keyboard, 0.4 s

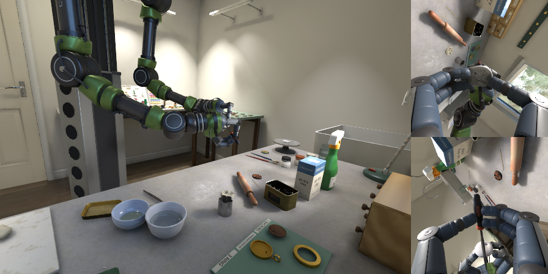R 117 175 681, 75 48 45, -61 78 18, 5, tips 0 -12 128, 12 11 130, -12 10 130. L 93 139 769, 35 42 -84, 48 -85 -23, 29, tips 0 23 128, 12 -23 131, -12 -23 131. Base. Camera 360, 1 25 97, 100 -5 0

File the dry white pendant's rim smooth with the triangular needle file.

R> d14 f22 s51 x5 middle 0 1 1 L> x15
